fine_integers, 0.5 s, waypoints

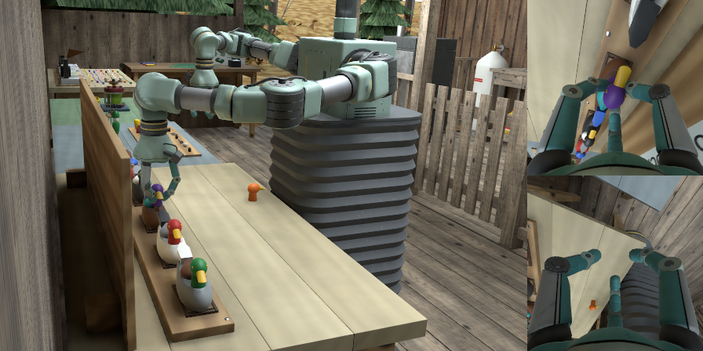R 340 -362 183, 0 0 -100, -99 13 0, 47, tips 0 -31 147, 27 16 147, -27 16 147. L 614 223 100, -2 -4 -100, 62 78 -4, 15, tips 0 14 145, 14 -9 145, -13 -8 145. Base. Camera 830 1421 507, -36 -89 -28, -93 36 4
34044,-36187,18276,-20716,23599,42,4721,0,-3149,14655,2747,1579,14657,-2746,1571,14668,61391,22291,9991,-10357,-29618,718,1501,0,1437,14468,1363,-910,14524,-1337,-834,14521,0,0,0

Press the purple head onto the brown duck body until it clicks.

34056,-36214,18263,-20698,23592,57,4741,0,-3166,14657,2728,1592,14709,-2686,1551,14687,61340,22310,8687,-10355,-29630,757,2866,0,-1405,12507,-2271,1208,11156,2399,1177,11157,5,66,1
